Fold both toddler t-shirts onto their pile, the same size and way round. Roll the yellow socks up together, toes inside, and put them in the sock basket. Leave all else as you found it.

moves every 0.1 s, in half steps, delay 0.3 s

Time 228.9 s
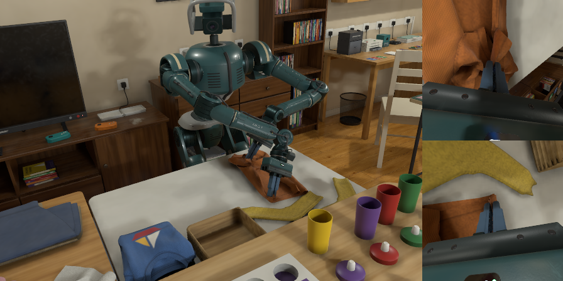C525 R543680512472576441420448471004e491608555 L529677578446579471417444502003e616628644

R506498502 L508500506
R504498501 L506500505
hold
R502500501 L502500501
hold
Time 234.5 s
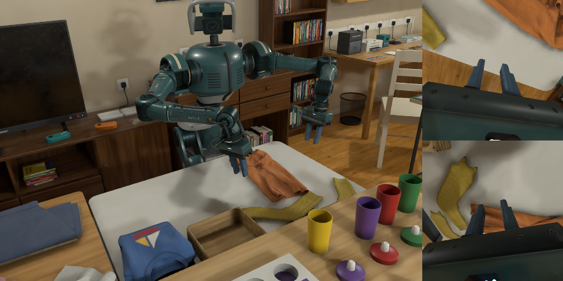C525 R517657514518598503432510573030e438602542 L590656568482598490438497579031e623601643

B518470501
B516473501
B513479500
B509486500
L500500503
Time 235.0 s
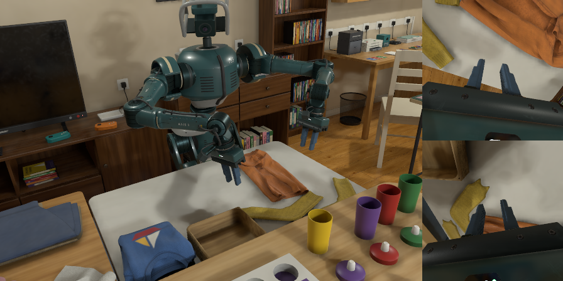C525 R508657498518598503432510573030e430602527 L581656551482598490438497579031e614601629

hold
hold
hold
hold
hold
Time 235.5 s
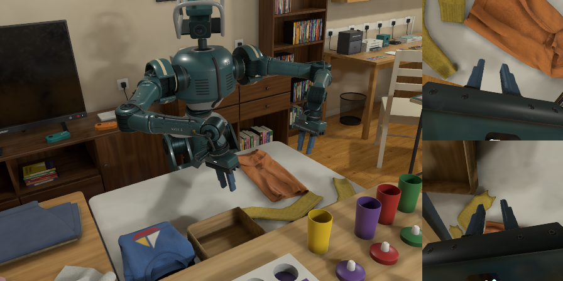C525 R506657494518598503432510573030e428602524 L579656548482598490438497578031e612601625

hold
R511500505502506501500 L497502490500504500500
R525502513504512501500 L497504480498510499500
R536504519504516501500 L496508472498514499500
R542508523504520501500 L494512468498516499500
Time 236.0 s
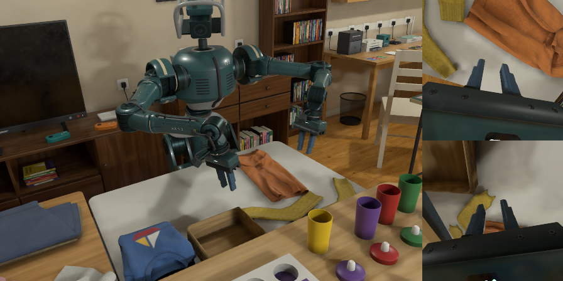C525 R507657495517598503434509575030e429602523 L578656547482598490440497580031e612601624

R551510525506524502500 L491516464500518497500
R559514528507526500500 L491522461500518497500
R564518531507526500500 L492526460498520499500
R564522531509526501500 L492528460497520498500
R565526533506520502500e560508506 L491530461497516498500
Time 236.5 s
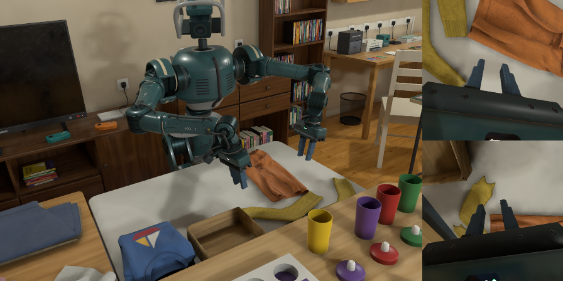C525 R519659501517598505449505586030e439604523 L576660538482598492452498588031e607603615

R566530531503514500500e560512509 L491534464498512499500
R564536527e561516512 L494536468
R560542523 L494536471
R552540520500500500500 L494534474
R541532515 L496528482
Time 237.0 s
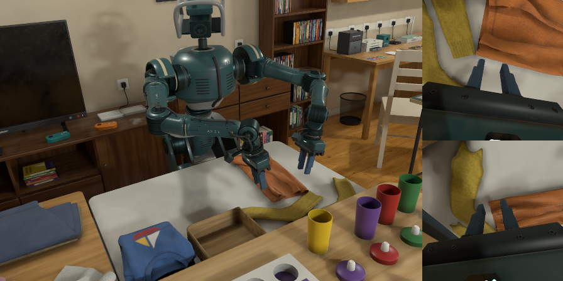C525 R537667509518598507463500593030e455608525 L574668529482598493464500593031e600607606

R523520509 L497516490
hold
hold
hold
hold
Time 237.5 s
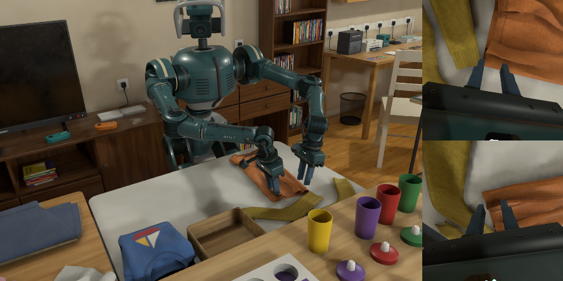C525 R546674512517598507463500593030e464612528 L573674524482598493464500593031e596610602

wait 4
R498508499 L500506503
R497516500 L500516503
R496524502 L499524504
R495526504 L498526503501500498500
R495524504501500498500 L500524503
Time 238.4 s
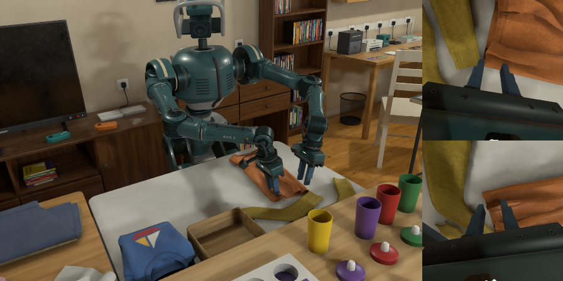C525 R545676512518598507463500593030e464612528 L573676525482598493463500593031e596610602

R496518502 L499518502
R497510500 L500510503
L500504500
hold
hold
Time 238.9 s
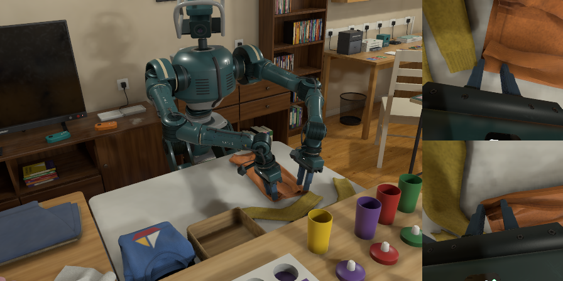C525 R544681513518598507463500593030e463615529 L573681526483598493463500593031e595613602

hold
R502504501 L500502500
R502506501 L500504500
R502506501 L497506500
R500506500 L497508500
R500508500 L498508499
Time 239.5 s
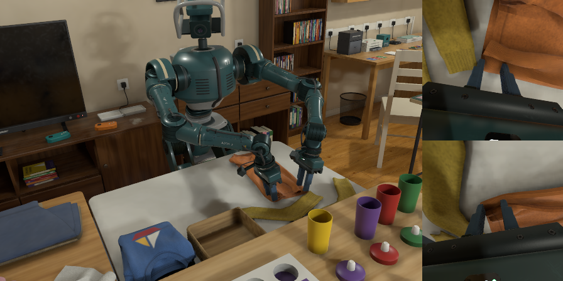C525 R544682513518598507463500593030e463616529 L573682525483598493463500593031e595613602

R502508501 L500506500
L500508500500500500497
L500508500500500500490
hold
R500508500 L500508500500500500509
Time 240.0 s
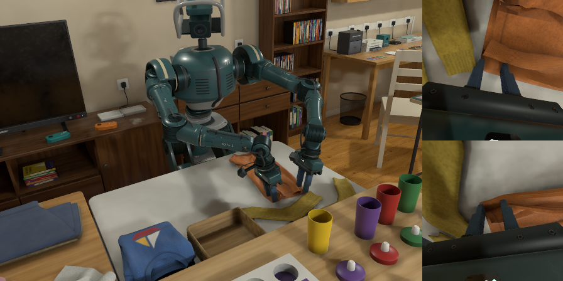C525 R544683513518598507463500593030e463616529 L573683525483598493463500593031e595613602

hold
hold
hold
hold
hold
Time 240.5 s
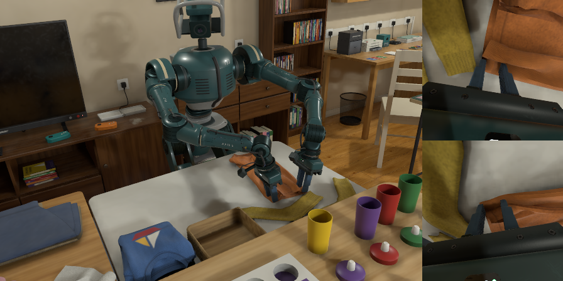C525 R544683513518598507463500593030e463616529 L573683525483598493464500593030e595614602

R500508500500500500493 L500506503502500501493
R499506504 L499508504
R498506506499500502490 L498508506500500500492
R496508505 L498508506
R496508505500502500492 L498508506500500500494
R495508506 L497508508
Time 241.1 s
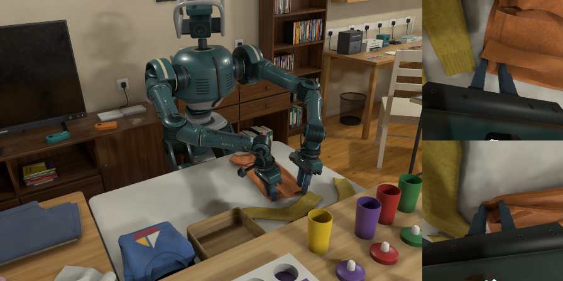C525 R544683514518598507463500593019e463616529 L572683526482598493464500593017e595614602

R495508506502500501494 L499508509500500500494
R496508509500498503494 L497508510500500500494
R497508508 L497508508
hold
hold
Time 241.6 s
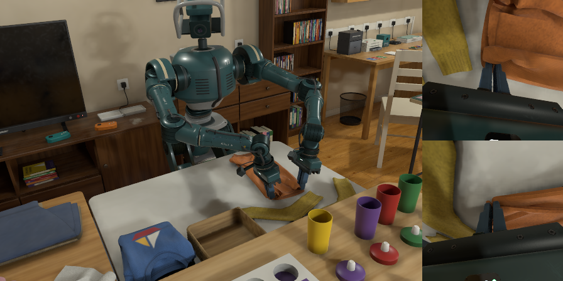C525 R544683515518598507464500593004e462616529 L572683528483598493464500593005e597614604

L500508503502500501490
hold
hold
R498496503 L500498503
R498486503 L501486506
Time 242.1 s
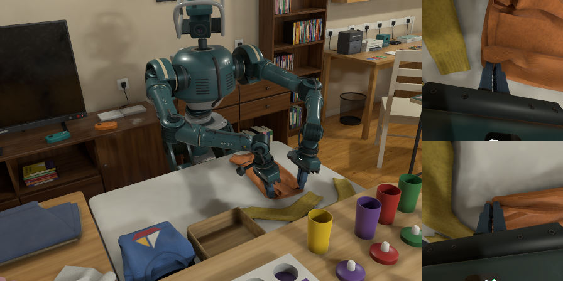C525 R544683516518598507464500593004e462616529 L571683528482598493464500593004e597614604

R499476504 L501474506
R499468504 L499466504
R497464508 L498464506
R497462510 L497464510
R498460513 L498462513
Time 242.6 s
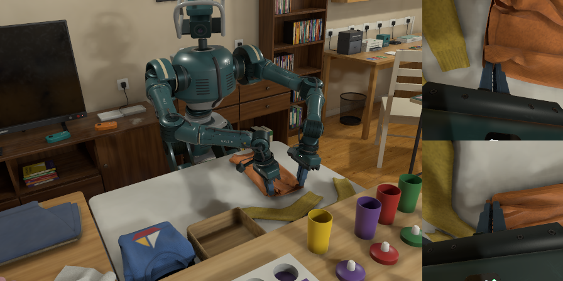C525 R543677517518598507463500593004e461614528 L571677530482598493464500593004e599611605

R497460515 L495460516
R491460519 L493458520
R490458525 L491456523
R489458529 L490458527
R488458531e486474492 L488460531500500500500
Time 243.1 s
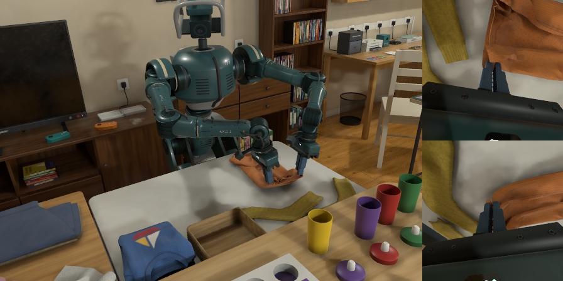C525 R542667521518598507463500593004e458610526 L570667533482598493464500593004e602606609

R485460534 L484462535
R483464540 L483464540
R481468543 L481466543
R480470545 L480470545
R478474548 L479474546
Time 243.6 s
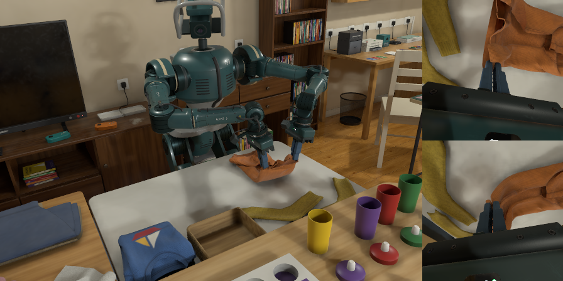C525 R538655531518598507464500593004e454604524 L566655543482598493464500593004e607602615

R478480551 L476480550
R477486552 L477486552
R477490552 L477490552
R476496554 L476496554
R476502554 L476502554
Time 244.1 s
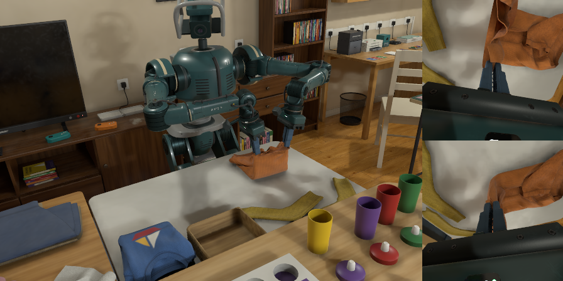C525 R533650543518598507463500593004e450602523 L561650555483598493464500593004e611599622

R475508551 L477508552
R476510550e500500500 L478510551e507498525
R478516551502500501500 L478516548
R479520549 L479522546
R480526545 L481528543
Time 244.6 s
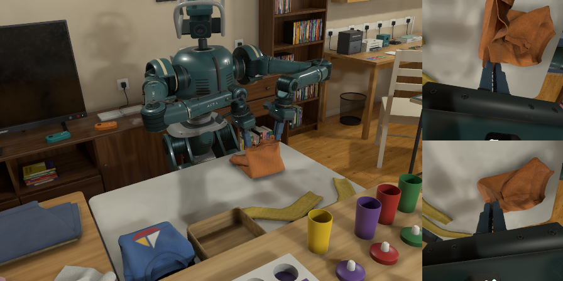C525 R527650557518598507464500593004e448603523 L555651570482598493464500593004e614599630

R482530539 L483530540
R486532537 L486532537
R487534535 L486534532
R488536531 L489536529
R490538525 L491538526
